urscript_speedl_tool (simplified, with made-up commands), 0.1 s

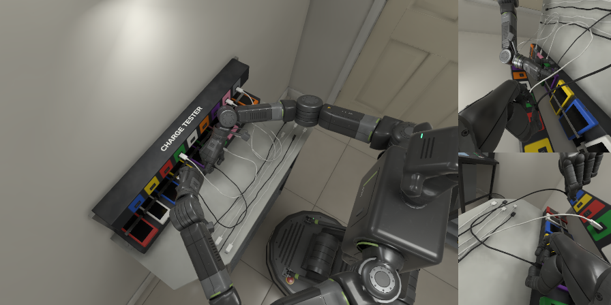R -65 986 464, 3 98 -19, -63 -13 -76, 13, tips 17 27 107, 18 66 108, 6 44 74, -10 41 64, -21 39 59. L -164 851 354, -59 71 40, -56 0 -83, 5, tips 17 -33 107, 18 -60 108, 6 -45 63, -10 -43 55, -22 -42 51. Base. Camera 1049, -1 88 48, 100 1 0

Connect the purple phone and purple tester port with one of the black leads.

right: speedl(in_tool([0.167, -0.022, -0.093, 0.00, 0.00, 0.00]), a=5)
right: rq_move(226)
right: set_thumb([0.000, 0.000, 0.000])
right: set_index([0.000, 0.000, 0.000])
right: set_middle([0.000, 0.000, 0.000])
right: set_ring([0.000, 0.000, 0.000])
right: set_little([0.000, 0.000, 0.000])
left: speedl(in_tool([0.001, -0.085, -0.003, 0.00, 0.00, 0.00]), a=5)
left: rq_move(255)
left: set_thumb([0.000, 0.000, 0.000])
left: set_index([0.000, 0.000, 0.000])
left: set_middle([0.000, 0.000, 0.000])
left: set_ring([0.000, 0.000, 0.000])
left: set_little([0.000, 0.000, 0.000])
set_base([0.000, 0.000, 0.00])
